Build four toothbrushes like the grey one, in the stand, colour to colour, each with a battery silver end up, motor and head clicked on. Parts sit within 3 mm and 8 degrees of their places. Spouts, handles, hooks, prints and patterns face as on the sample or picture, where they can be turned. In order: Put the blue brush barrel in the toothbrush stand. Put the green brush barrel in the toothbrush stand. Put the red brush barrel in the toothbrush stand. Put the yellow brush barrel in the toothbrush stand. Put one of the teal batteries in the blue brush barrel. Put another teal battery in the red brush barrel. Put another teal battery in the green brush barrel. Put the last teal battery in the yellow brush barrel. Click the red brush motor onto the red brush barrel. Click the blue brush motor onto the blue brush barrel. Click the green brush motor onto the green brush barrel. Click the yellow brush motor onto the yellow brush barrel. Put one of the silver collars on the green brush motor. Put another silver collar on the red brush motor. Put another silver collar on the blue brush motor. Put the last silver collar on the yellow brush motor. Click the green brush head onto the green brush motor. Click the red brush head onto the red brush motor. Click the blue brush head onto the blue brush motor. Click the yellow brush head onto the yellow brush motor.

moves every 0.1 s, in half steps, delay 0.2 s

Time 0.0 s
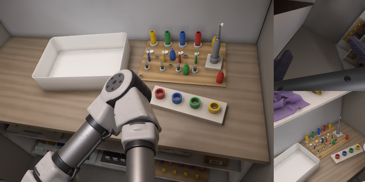C551 R487641241500600500448500585110e478597329

hold
B503501505
B511503516
B523507532
B533510547
B541513559
B546515566
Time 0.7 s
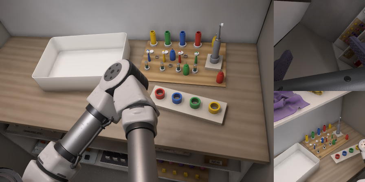C551 R493641262500600500439499579110e475597345

B548516569
B546516567
B542514561
B535512551
B526508538
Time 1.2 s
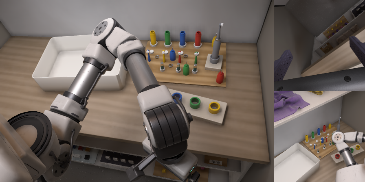C551 R498641312500600500422500563110e461597389

B515505523
B507500512
B509494515
B519487531
B530482547
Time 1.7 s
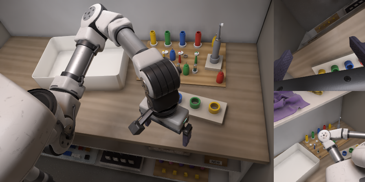C551 R498641326500600500418500557110e454597403

B535480554
B532482551
B524486538
B512493519
hold
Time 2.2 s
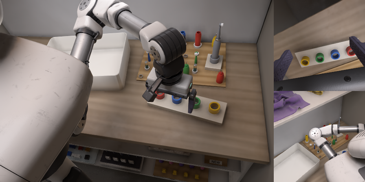C551 R504641353499600500409500542110e447597421

hold
hold
hold
hold
hold
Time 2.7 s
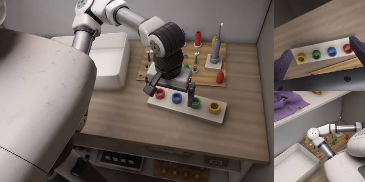C551 R504641354500600500409500541110e446597421

R506504528501498498460
R514510561504496498460
R517514589504496498460e444502507
R522516603506496499460e436486504
R525516612507494498460e445496503
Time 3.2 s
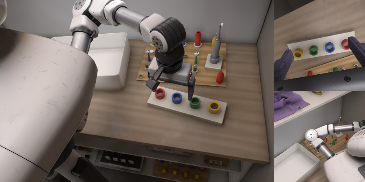C551 R506643365500600502408500540091e439599423

R525518615508494496467
R525518615508494496500
R524518614507494498500
R525516612507494498500
R524518614508494496500
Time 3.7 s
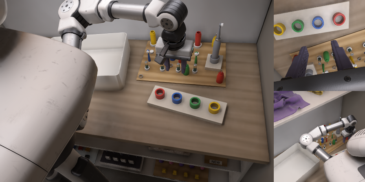C551 R513648397502600508406499534044e428601424

R525518615508494496500
R526518614508494496500
R526516614507494498500
R526516614507494498500
R526518614508494496500
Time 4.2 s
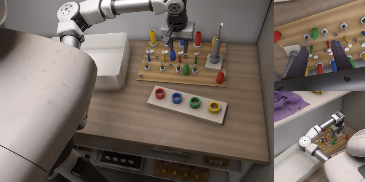C551 R518652425503599513404499529044e427605425

R526518614508494496500
R526516614508494496500
R526516608508494496500
R522514590507496498500
R519510567506498499500
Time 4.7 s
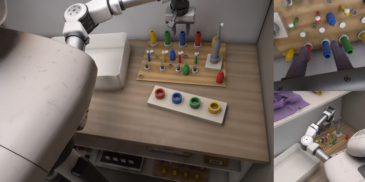C551 R524657454505598519403500524044e433607425

R512504537504498498500
hold
hold
R501500498
hold
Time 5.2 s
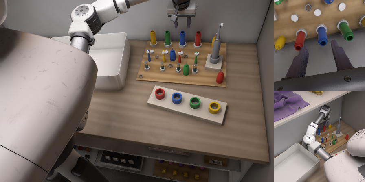C551 R526658464505597522403500523044e437608425

hold
R501500498
hold
R501500498
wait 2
R502518514
R502536530
R502548540500502500500
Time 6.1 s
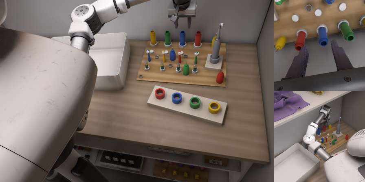C551 R527661465505597522403500523044e437609425

R506550542
R506558535
R505566526
R501566518
R501560511
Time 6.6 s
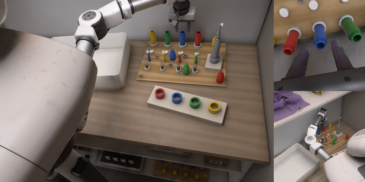C551 R528676474505597522403500524044e441617425

R502544507
R502530504
R500514503
Re500512500
hold
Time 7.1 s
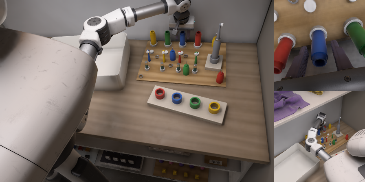C551 R528685476505597522403500524044e442622425

R500500500500500500460
R500500500500500500460
R500500500500500500460
hold
hold
R500500500500500500469
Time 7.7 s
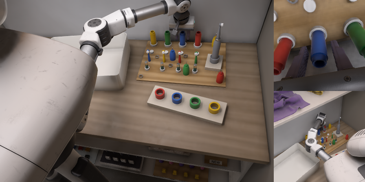C551 R528685476506597522403500524027e442623425

hold
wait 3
R500472500
R500440497
R497412488500502500500
R495404471500504500500
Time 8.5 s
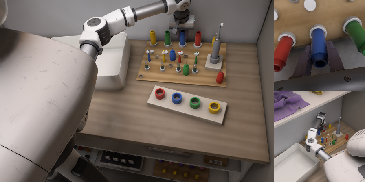C551 R528677475506597522403500524027e442620425

R488416443499506502500
R482440415499506502500
R478472400500508500500
R477494392500510500500
R475506388499508502500
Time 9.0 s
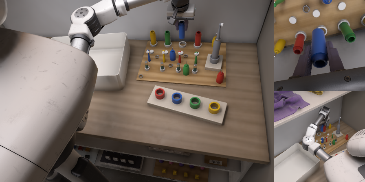C551 R524661456507597522404500530027e433610426

R476510386499506502500e467504500
R475510388499506502500
R476510386497506500500
R475510388497506500500
R476510386499506502500
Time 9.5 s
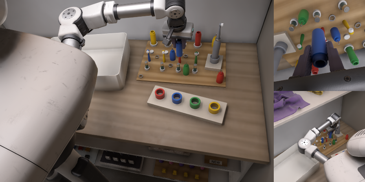C551 R518663426508597521406500535027e424609425

R478510387499506502500
R478510387499506502500e510506503
R477508392498506499500e514502501
R480510399498506499500e523498500
R484520425e522506501
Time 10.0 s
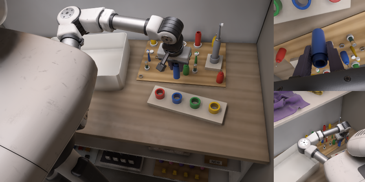C551 R512665398509597521409500540027e425608425

R490530454499502502500
R496522479
hold
hold
R500500500
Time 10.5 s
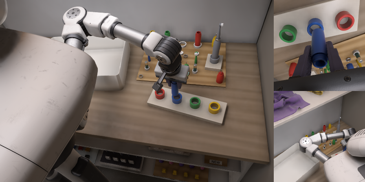C551 R510669389509597521409500542027e429610426

R502502501
R507512500500502500500
R510520500
R508526499
R504528498
R501532498
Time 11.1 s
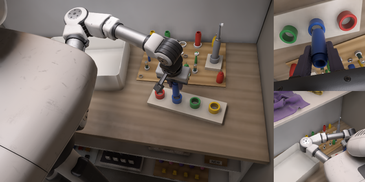C551 R511672389509597521409499542027e430612426

R500536500
R500534500
R500526500
R500514500
R500506500
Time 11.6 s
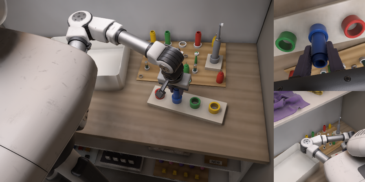C551 R512681389509597521410500543027e431615426

hold
hold
R500506500498500499514
hold
hold
R500504500500500500500
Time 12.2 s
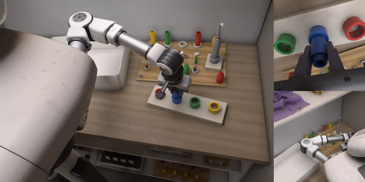C551 R512682389510597520410500543039e431616426

hold
hold
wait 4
R499498502
hold
hold
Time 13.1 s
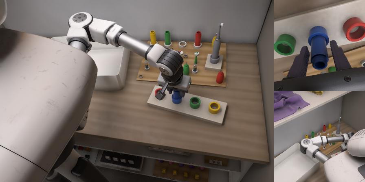C551 R511682389510597520410500543041e430616426

hold
R500472500
R500442503500500500503
R499424517500498500500e484468498
R499428537500496500500e478472496
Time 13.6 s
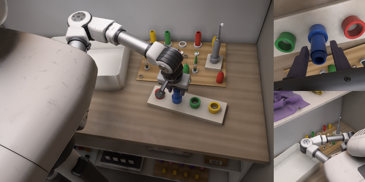C551 R511676389510597520410500543041e430613426

R498456564500496500500e461486498
R499488583500494500500e461500498
R498504592500494500500e464510498
R499508593500494500500
R498508594500494500500
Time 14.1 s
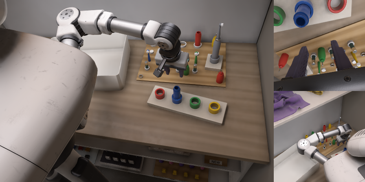C551 R511667408508598520408500538044e421610425

R497506593503494500500
R497506593503494500500
R499506593500494500500
R499506593500494500500
R498506592501494498500
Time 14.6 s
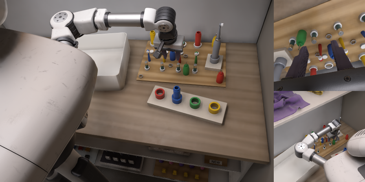C551 R510668431507598521406500534044e416612425

R498506592501494498500
R498506594
R498508594500494500500
R499508593500494500500e518516503
R498506592503494500500
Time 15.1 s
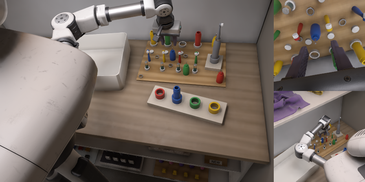C551 R509670456506598521404500529044e417613425

R499506590503494500500
R500506578
R500504563500496500500
R499500534
R499500512
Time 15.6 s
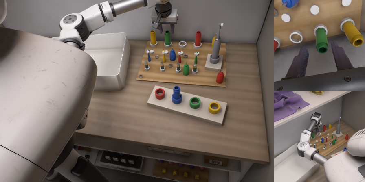C551 R509672477505598521403500524044e424616426

hold
hold
R504520501
R506540502503500500500
R505552504
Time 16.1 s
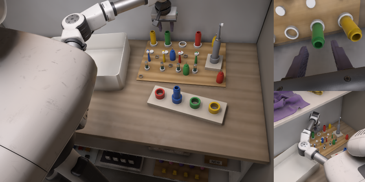C551 R509673479505598522403500524044e425617426

R501550506
R501538506
R502526504
R500514503
hold
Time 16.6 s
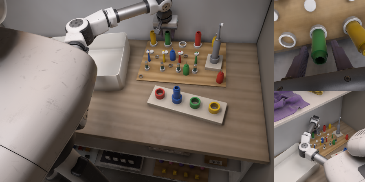C551 R510684480505597523403500524044e426622426

hold
R500498500500500500460
R500500500500500500460
R500500500500500500460
hold
R500500500500500500462
hold
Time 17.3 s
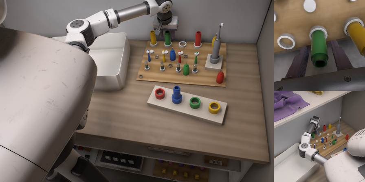C551 R510685480505597523403500524028e426622426

hold
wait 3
R500472500
R501444498
R500416490
R504406475500502500500
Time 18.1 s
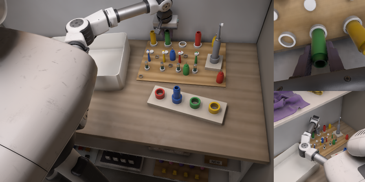C551 R510679480505597523403500524027e426619426

R509414449500504500500
R514436425498504499500e485470496
R517464405499506502500e487488497
R519486396499508502500e491492498
R520500392500508500500
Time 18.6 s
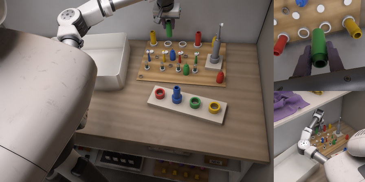C551 R513661465506597523404500527027e422610425

R520504392498506499500
R520504392497506500500
R520504392499506502500
R520504392500506500500
R520504392
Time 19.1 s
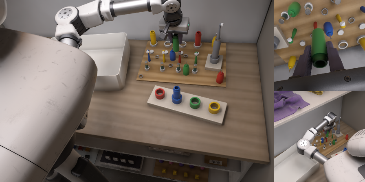C551 R518661436508597522406500533027e423608425

R520504392497504500500
R520504392497506500500e543500500
R519504393500506500500e548504499
R519504393500504500500e555498497
R520502395499504502500
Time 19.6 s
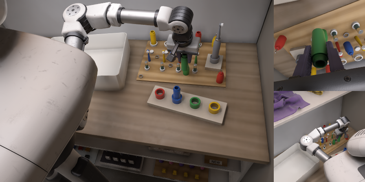C551 R524662405509597522407500537027e433607425

R520504399499506502500
R516516414500506500500
R512528431498504499500
R508540456498504499500
R504544478
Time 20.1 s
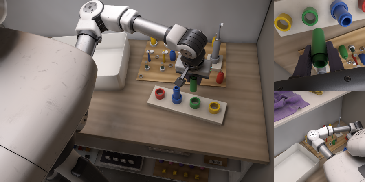C551 R528666382510597521409500541027e448606423

R500530493
hold
hold
R500500500
R500502500
R500510500
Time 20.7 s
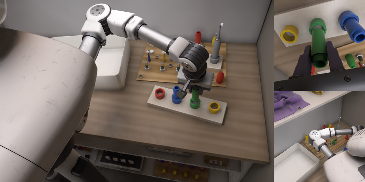C551 R528671381510597521409500542027e450609423

R500518500
R500522500
R502522501
R500526500
R500532500
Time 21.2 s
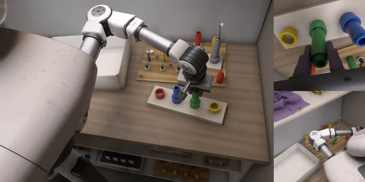C551 R528676381510597521409500542027e451611423

R500528500
R500520500
R500510500e499512502
hold
R500504500499500502500
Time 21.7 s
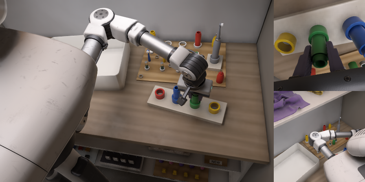C551 R529681381510597521409500542027e451614423

hold
hold
R499504502500500500514
hold
hold
hold
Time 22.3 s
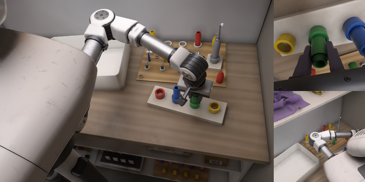C551 R529681381510597521409500542027e452614423

R500502500
hold
hold
hold
R500474500
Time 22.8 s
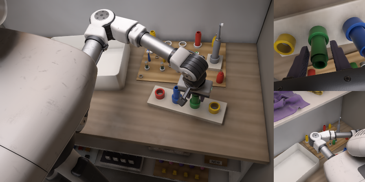C551 R528682381510597521409500542041e452614423

R500446503500500500503
R499426514
R497424533500498500500
R496452565500494500500
R495488592500492500500
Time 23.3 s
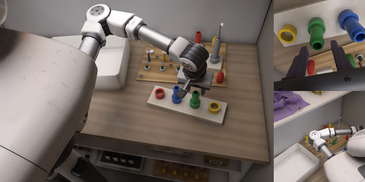C551 R528666386510597521409500541044e448607423

R494508606500492500500e446518511
R494508609500494500500
R497508609500494500500
R501508607500494500500
R509508603500494500500
